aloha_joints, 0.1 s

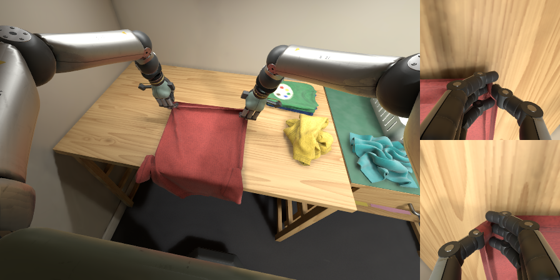R joints 98 10 -119 62 -51 15 -32, 717 -42 53, 24 20 -95, -97 0 -24, 0, tips 0 -5 143, 23 3 144, 0 10 147, -23 4 144. L joints 101 33 -123 64 -53 18 -53, 721 293 54, 24 -13 -96, 97 0 24, 0, tips 0 8 144, 23 3 144, 0 -9 149, -23 2 144. Torso joints 660. Base. Head 10 52. Camera 130 14 599, 60 11 -79, 17 -99 0
[1.756, 0.573, -2.139, 1.121, -0.920, 0.308, -0.932, 0.00, 0.000, 0.008, 0.144, 0.023, 0.003, 0.144, 0.000, -0.009, 0.149, -0.023, 0.002, 0.144, 1.713, 0.171, -2.074, 1.075, -0.885, 0.257, -0.567, 0.00, 0.000, -0.005, 0.143, 0.023, 0.003, 0.144, 0.000, 0.010, 0.147, -0.023, 0.004, 0.144, 0.660, 0.000, 0.000, 0.000, 0.173, 0.906]

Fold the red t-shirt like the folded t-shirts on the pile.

[1.756, 0.572, -2.139, 1.118, -0.920, 0.310, -0.933, 0.00, 0.000, 0.000, 0.140, 0.023, 0.003, 0.144, 0.000, 0.004, 0.144, -0.023, 0.002, 0.144, 1.713, 0.170, -2.074, 1.072, -0.885, 0.259, -0.568, 0.00, 0.000, 0.001, 0.140, 0.023, 0.003, 0.144, 0.000, 0.002, 0.144, -0.023, 0.005, 0.144, 0.660, 0.045, 0.000, 0.000, 0.172, 0.906]
